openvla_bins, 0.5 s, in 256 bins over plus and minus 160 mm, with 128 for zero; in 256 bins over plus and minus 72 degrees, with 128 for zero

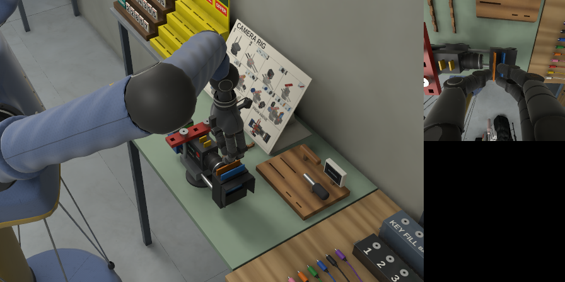R 45 32 1550, 6 73 68, 53 55 -64, 7, tips 0 -15 177, 15 14 178, -15 14 178. Base. Camera 1342, -1 -71 -70

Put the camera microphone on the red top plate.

141 123 126 130 143 137 44 128 117 128 128 137 128 128 139 129 128 128 128
